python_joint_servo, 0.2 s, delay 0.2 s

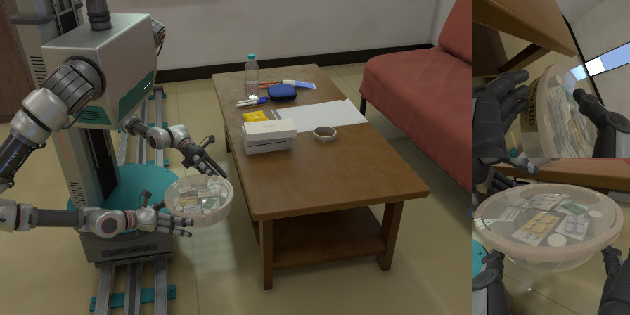R joints -47 41 -24 122 -16 10 107, 289 -180 352, 65 69 -31, 75 -66 8, 126, tips 0 -76 145, 23 103 129, 0 75 146, -23 101 131. L joints -33 3 -40 123 -10 -21 134, 367 -17 392, 76 -58 -28, -19 -62 76, 61, tips 0 40 145, 23 -38 147, 0 -38 147, -23 -40 147. Torso joints 278. Base. Camera 763 -1158 1226, -22 81 -54, 97 24 -5
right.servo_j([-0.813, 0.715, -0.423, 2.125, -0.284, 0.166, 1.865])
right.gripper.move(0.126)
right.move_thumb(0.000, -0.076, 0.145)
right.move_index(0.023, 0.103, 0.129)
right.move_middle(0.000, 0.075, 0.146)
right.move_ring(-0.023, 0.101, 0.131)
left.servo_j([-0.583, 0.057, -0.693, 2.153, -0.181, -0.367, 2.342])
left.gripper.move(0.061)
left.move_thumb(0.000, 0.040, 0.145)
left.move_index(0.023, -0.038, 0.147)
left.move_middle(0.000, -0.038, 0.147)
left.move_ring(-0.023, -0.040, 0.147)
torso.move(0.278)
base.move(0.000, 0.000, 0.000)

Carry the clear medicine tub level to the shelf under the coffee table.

right.servo_j([-0.809, 0.732, -0.432, 2.147, -0.291, 0.151, 1.877])
right.gripper.move(0.119)
right.move_thumb(0.000, -0.066, 0.149)
right.move_index(0.023, 0.102, 0.130)
right.move_middle(0.000, 0.044, 0.153)
right.move_ring(-0.023, 0.103, 0.128)
left.servo_j([-0.583, 0.054, -0.705, 2.168, -0.180, -0.380, 2.354])
left.move_index(0.023, -0.039, 0.147)
left.move_middle(0.000, -0.039, 0.147)
left.move_ring(-0.023, -0.020, 0.144)
torso.move(0.235)
